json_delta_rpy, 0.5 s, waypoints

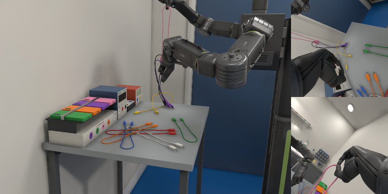R 487 -50 1362, 2 70 -72, 2 72 70, 0, tips 14 32 91, 16 43 92, 6 38 54, -8 35 48, -18 34 44. L 439 201 1025, 42 0 -91, 0 100 0, 6, tips 15 -26 91, 15 -52 92, 5 -37 62, -8 -34 55, -18 -33 50. Base. Camera 174 1392 1255, 27 -93 -24, -96 -28 1

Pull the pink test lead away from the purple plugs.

{"right": {"position": {"x": -5.7, "y": 14.9, "z": 62.1}, "rotation": {"roll": 5.6, "pitch": -0.2, "yaw": 0.1}, "thumb": {"thumb_x": 0.7, "thumb_y": 5.2, "thumb_z": -2.6}, "index": {"index_x": 0.7, "index_y": -4.6, "index_z": -2.7}, "middle": {"middle_x": 0.0, "middle_y": 0.1, "middle_z": 0.0}, "ring": {"ring_x": 0.0, "ring_y": 0.1, "ring_z": -0.2}, "little": {"little_x": 0.2, "little_y": 0.0, "little_z": 0.0}}, "left": {"position": {"x": 0.1, "y": 0.2, "z": 0.4}, "grip": 0.07, "thumb": {"thumb_x": 0.0, "thumb_y": 0.1, "thumb_z": 0.0}, "index": {"index_x": -0.4, "index_y": -0.4, "index_z": -0.4}, "middle": {"middle_x": -0.1, "middle_y": 0.2, "middle_z": -0.1}, "ring": {"ring_x": -0.1, "ring_y": 0.0, "ring_z": 0.1}, "little": {"little_x": 0.7, "little_y": 0.1, "little_z": 0.1}}, "base": {"forward": -0.2, "left": 0.1, "turn_left": 0.0}}
